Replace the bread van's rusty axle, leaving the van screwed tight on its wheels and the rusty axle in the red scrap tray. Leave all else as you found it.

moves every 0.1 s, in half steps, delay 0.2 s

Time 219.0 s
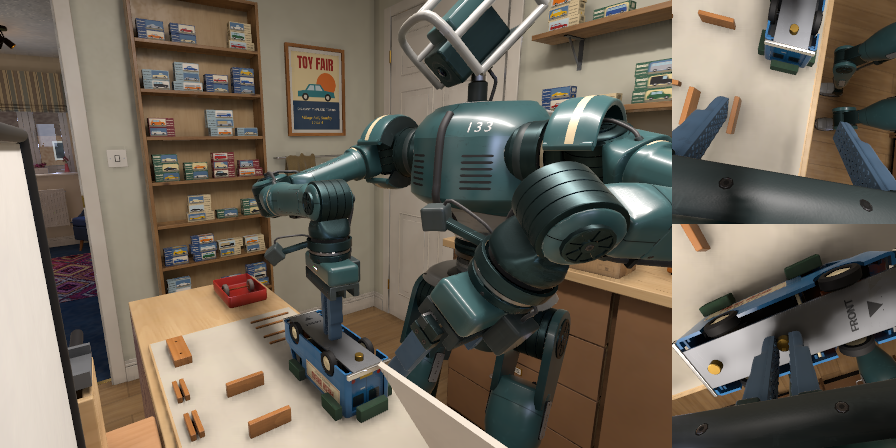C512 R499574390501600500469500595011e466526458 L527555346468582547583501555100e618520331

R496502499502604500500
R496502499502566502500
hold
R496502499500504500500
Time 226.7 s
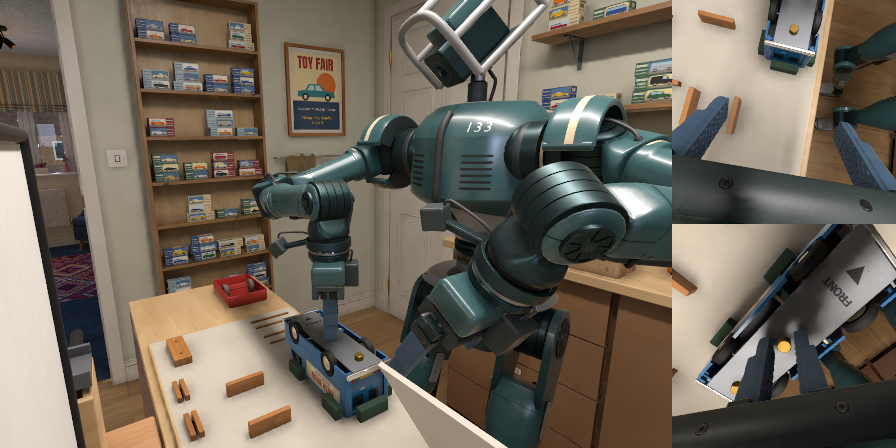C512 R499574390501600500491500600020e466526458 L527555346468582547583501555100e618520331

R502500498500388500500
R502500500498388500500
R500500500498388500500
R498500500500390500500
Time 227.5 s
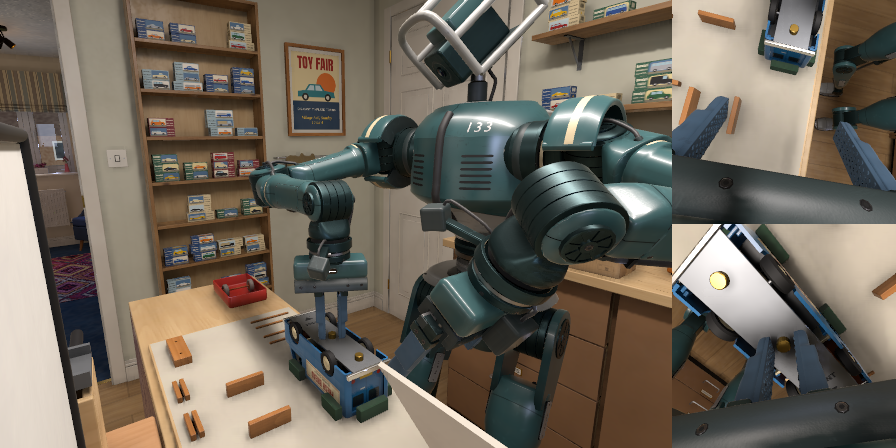C512 R499574390500600500402500481020e465519458 L527555346468582547583501555100e618520331

R500500500500388500500
R500500500500388500500
R500500500500390498500
R500498500500390498500
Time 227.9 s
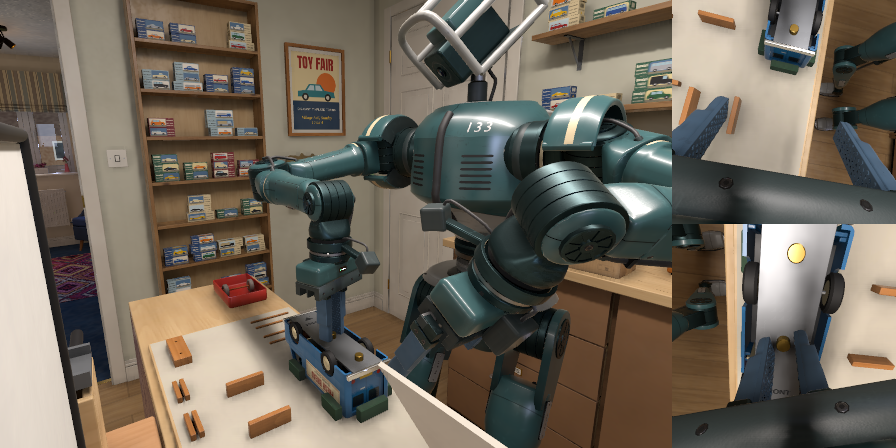C512 R499574390500600500449500414020e465517457 L527555346468582547583501555100e618520331

R500500500500388500500
R500500500500388500500
R500500500500388500500
R500500500498388500500
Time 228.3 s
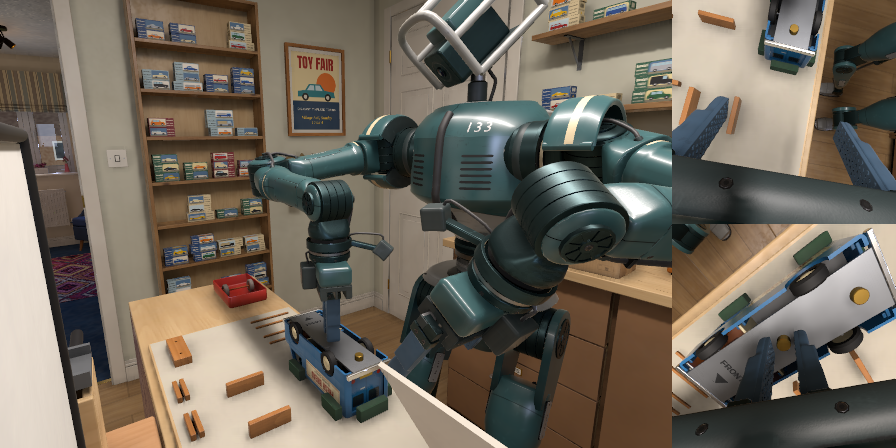C512 R499574390500600500530500405020e464515457 L527555346468582547583501555100e618520331

R502500500500388500500
R500500500500388500500
R500500500500388500500
R500500500500398500480
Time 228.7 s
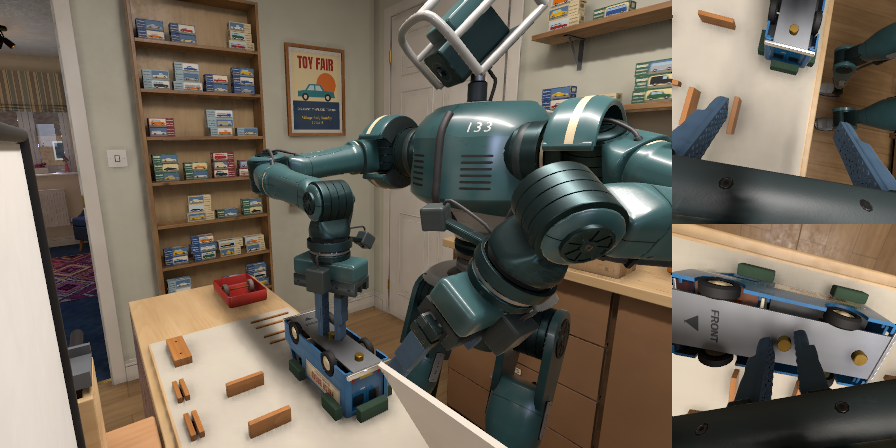C512 R499574390500600500591500459020e464513457 L527555346468582547583501555100e618520331

R500500500500440500500
R500500500500494500500
R500500500500552500500
R500500500500592500500
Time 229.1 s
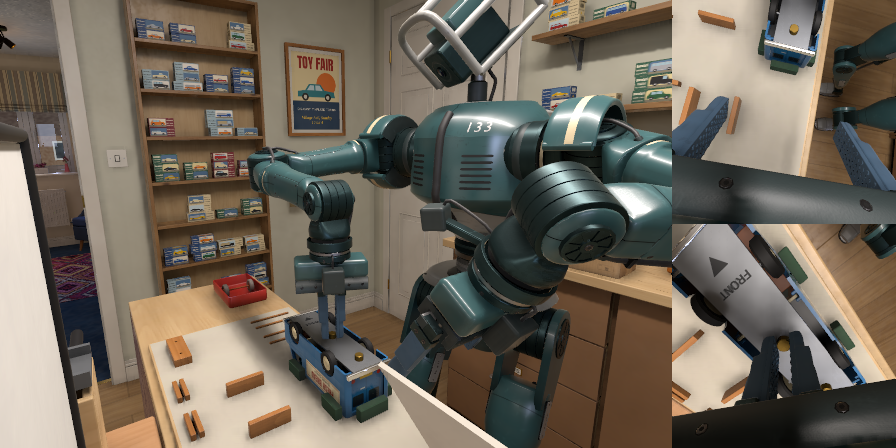C512 R499574390500600500599500514012e464512457 L527555346468582547583501555100e618520331

R500500500500608500500
R500500500500610500500
R500500500500612500500
R500500500500612500500
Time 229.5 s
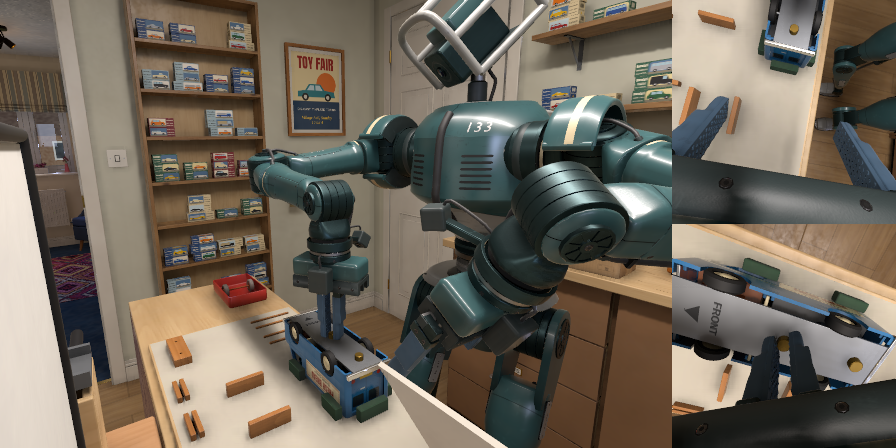C512 R499574390500600500591500459011e464513457 L527555346468582547583501555100e618520331

R500500500500612500500
R500500500500612500500
R500500500500612500500
R500500500500612500500
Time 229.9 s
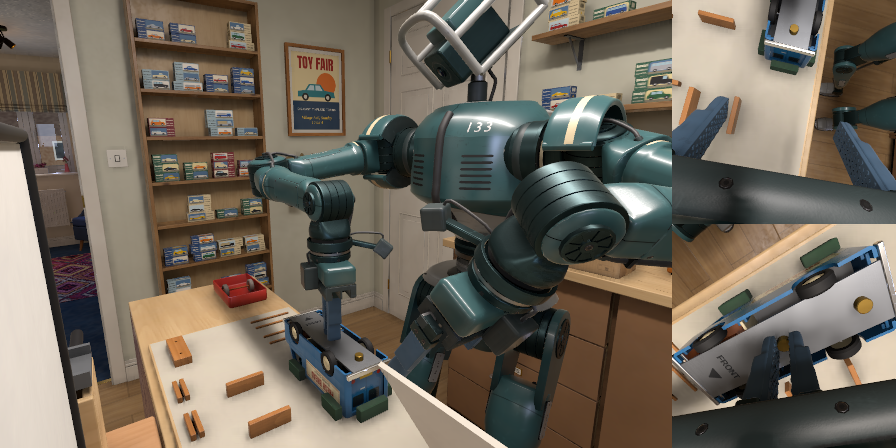C512 R499574390500600500520500402011e464514457 L527555346468582547583501555100e618520331

R500500500500612500500
R500500500500612500500
R500500500500612500500
R500500500500610500500
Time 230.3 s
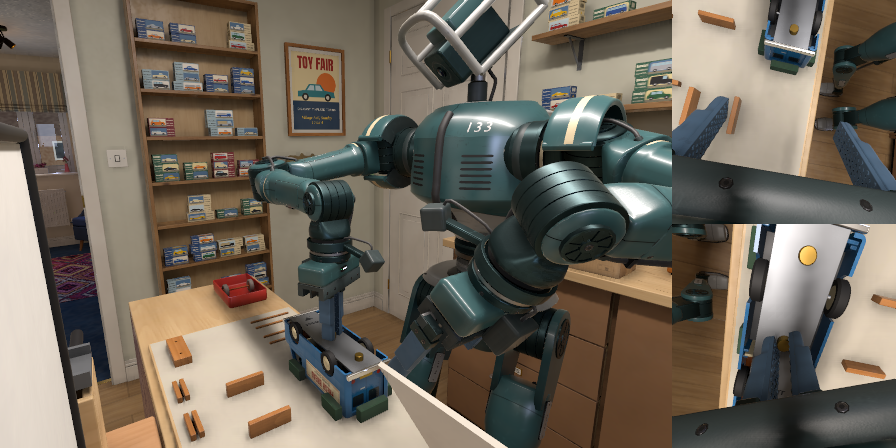C512 R499574390500600500441500420011e464517457 L527555346468582547583501555100e618520331

R498500500500610500500
R498500500500612498500
R498500500500612500500
R498500500502612500500
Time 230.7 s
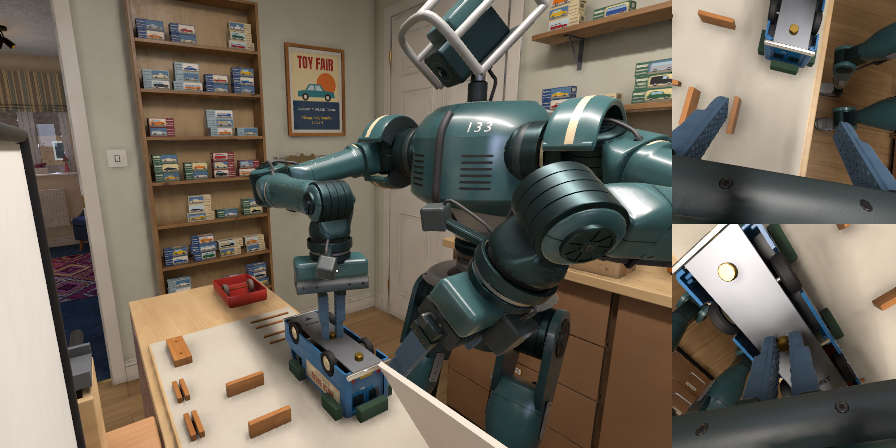C512 R499574390500600500401500490011e465519458 L527555346468582547583501555100e618520331

R498500500502612500500
R498500500500612500500
R498500500500612502500
R498500500500612502500
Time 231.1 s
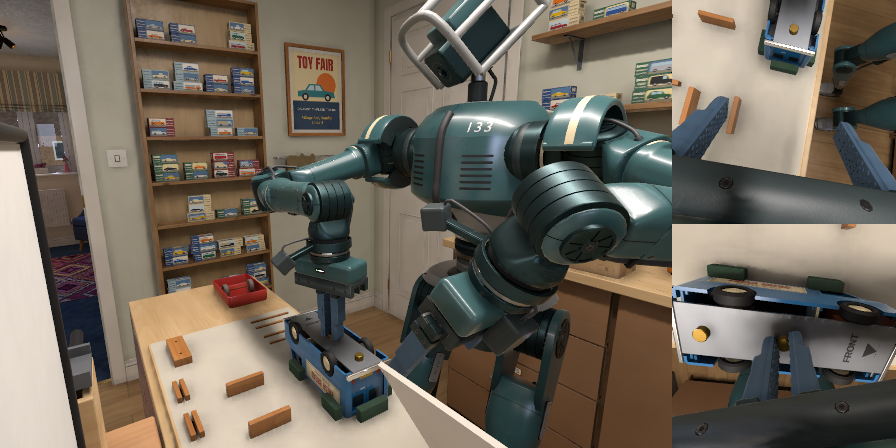C512 R499574390501600500426501567011e465522458 L527555346468582547583501555100e618520331

R498500500500612500500
R498500500500610500500
R498500500502610500500
R498500500502604500500
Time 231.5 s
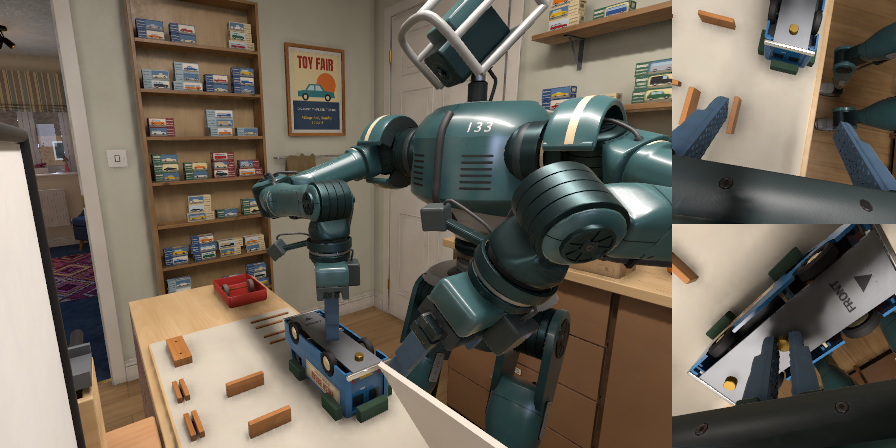C512 R499574390501600500501500600011e466526458 L527555346468582547583501555100e618520331

R498500500500566500500
R498500500500524500500
hold
hold
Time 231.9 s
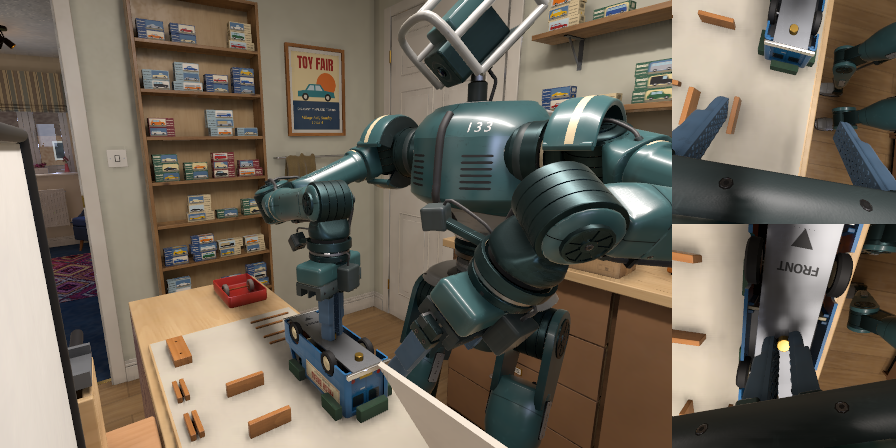C512 R499574390501600500557500582011e467529458 L527555346468582547583501555100e618520331

R498500500500492502510
R498500500500480502509
R500500500500444500500
R502500500500408500500
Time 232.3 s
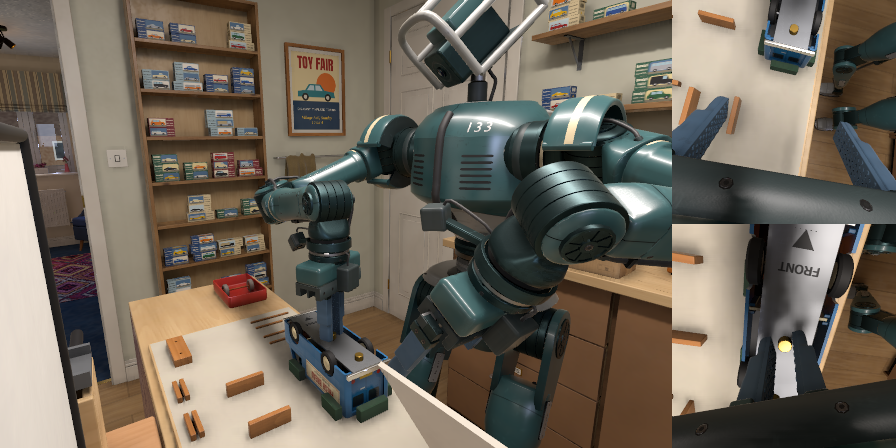C512 R499574390500600500554500584021e467529458 L527555346468582547583501555100e618520331

R502500500500392500500
R500500500500390500500
R500500500500388498500
R500500500500388500500
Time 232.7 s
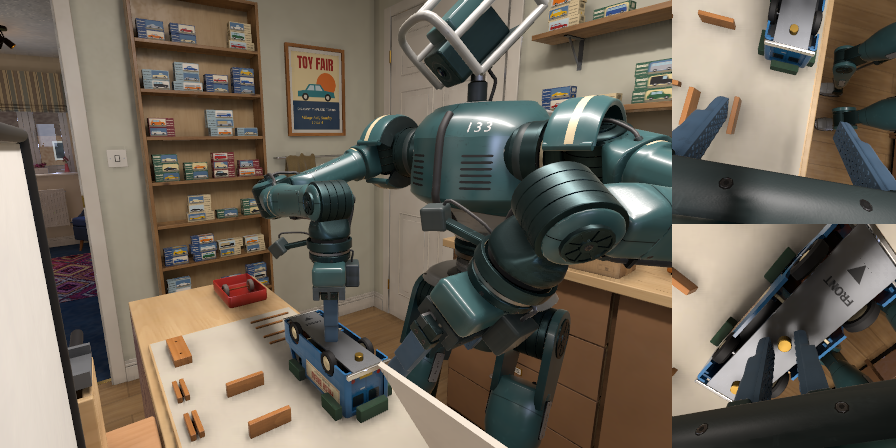C512 R499574390500600500491500600020e466526458 L527555346468582547583501555100e618520331

R500500500500388500500
R502500500500388500500
R500500500498388500500
R500500500500390498500
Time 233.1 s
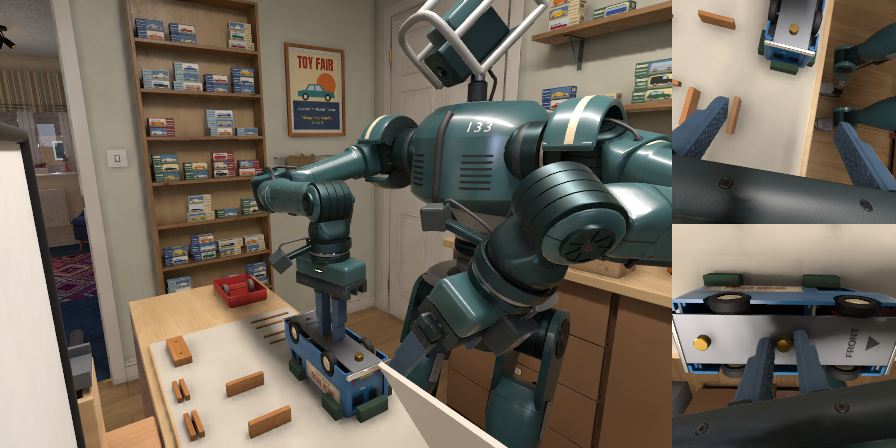C512 R499574390501600500420500559020e466522458 L527555346468582547583501555100e618520331

R500500500500390500500
R500500500498388500500
R500500500500388500500
R500498500500388500500
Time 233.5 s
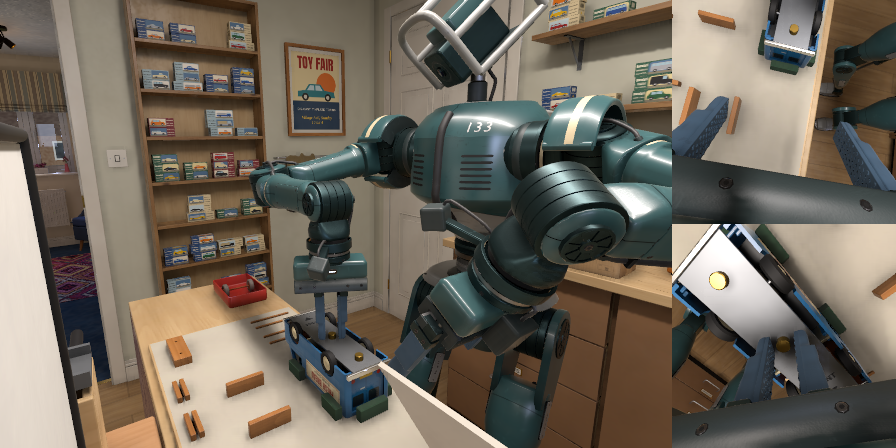C512 R499574390500600500402500480020e465519457 L527555346468582547583501555100e618520331

R500498500500388500500
R500500500500388500500
R500500500500388500500
R500500500500390498500
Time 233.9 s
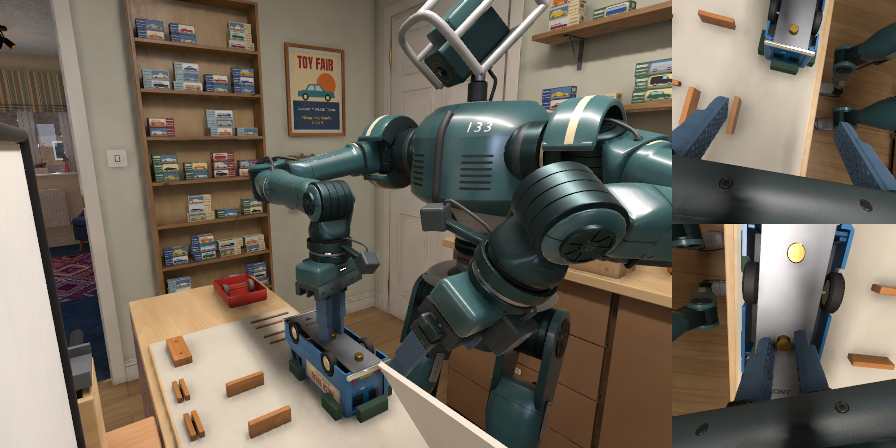C512 R498574390500600500449500414020e464517457 L527555346468582547583501555100e618520331

R500500500500390498500
R500500500500388500500
R500500500500388500500
R500500500500388500500
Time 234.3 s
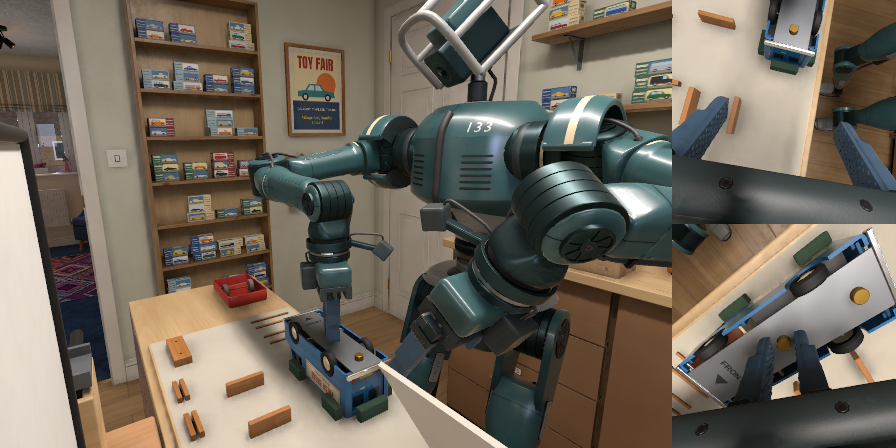C512 R498574390501600500529500404020e464515457 L527555346468582547583501555100e618520331

R500500500498388500500
R502500500498388500500
R500500500500388500500
R500500498500398500480
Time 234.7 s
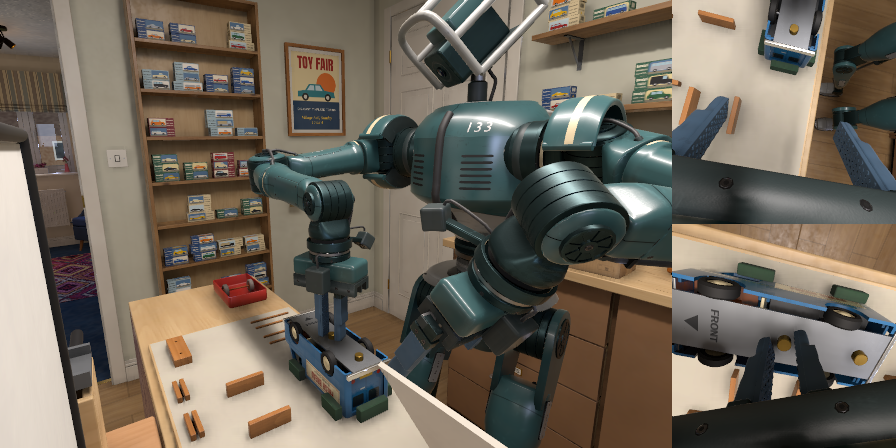C512 R499574390500600500591500458020e464513457 L527555346468582547583501555100e618520331

R500500498500442500500
R500500500500494500500
R500500502500550500500
R500500502502592500500
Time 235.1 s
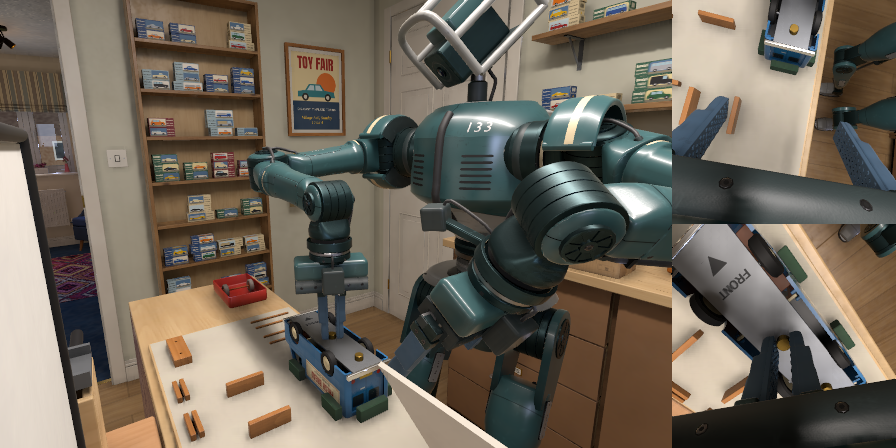C512 R499574390501600500599499514012e464512457 L527555346468582547583501555100e618520331

R500500502502610500500
R500500500500612500500
R500500500500610500500
R500500500500612500500
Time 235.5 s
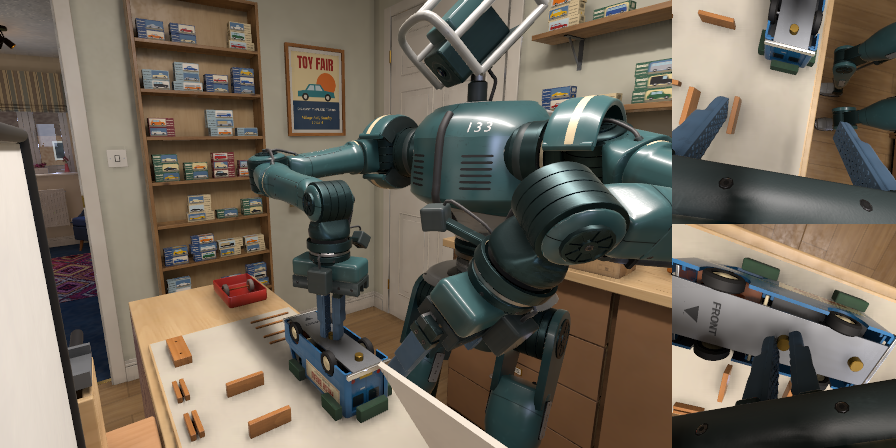C512 R499574390500600500586500449012e464513457 L527555346468582547583501555100e618520331

R500500500500612500500
R500500500500612500500
R500500500500612500500
R500500500500612500500
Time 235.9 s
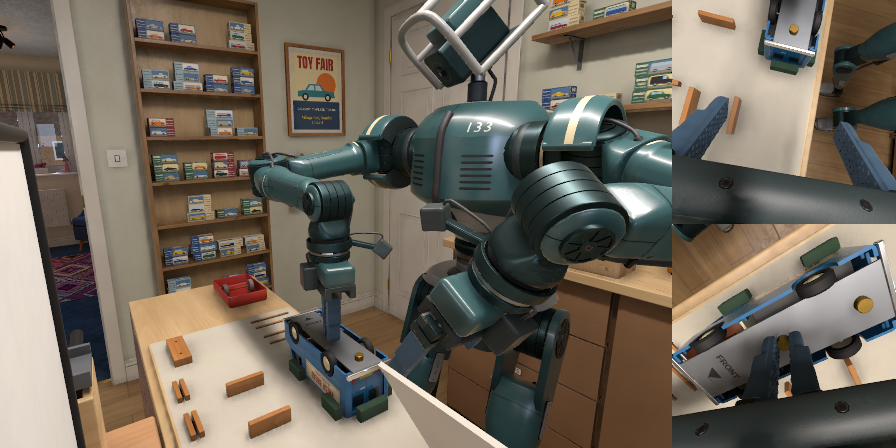C512 R498574390500600500520500402012e464514457 L527555346468582547583501555100e618520331

R500500500502612500500
R500500500502612500500
R500500498500612500500
R500500498500610500500
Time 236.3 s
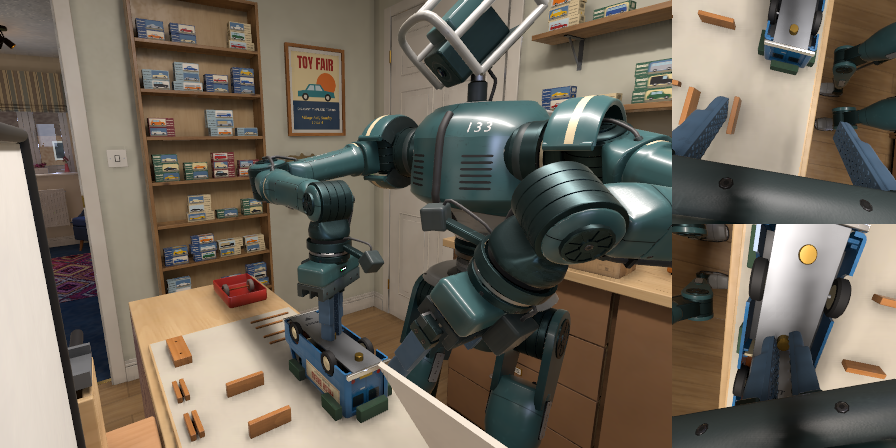C512 R498574390500600500450500414012e464517457 L527555346468582547583501555100e618520331

R500500498500610500500
R500500498500612500500
R500500498500612500500
R498500498500612502500
